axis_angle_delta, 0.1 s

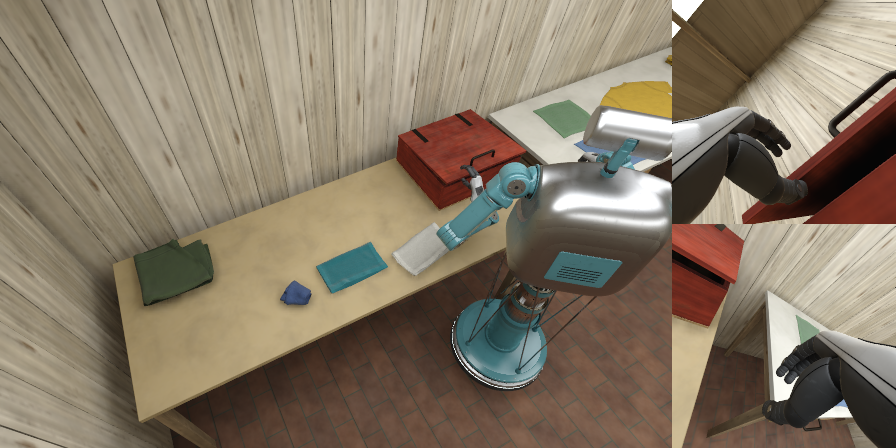R 444 -124 1032, 5 0 -100, 99 15 5, 36, tips 15 21 124, 21 72 125, 4 72 125. L 359 355 1016, 77 61 -18, -14 -11 -98, 46, tips 15 -17 125, 21 -77 125, 4 -78 125. Base. Camera -998 552 2299, 59 17 -78, 23 -97 -4

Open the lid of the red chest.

right position: 0.0 0.0 0.0; gripper: 3.6; thumb: 0.0 0.0 0.0; index: 0.0 0.1 0.0; middle: 0.0 -0.1 0.0
left position: 0.3 0.3 1.0; rotation: 0.90 0.43 0.06 0.1; gripper: 3.1; thumb: 0.0 -0.8 -0.1; middle: 0.0 0.0 0.0
base: 0.0 0.0 0.0
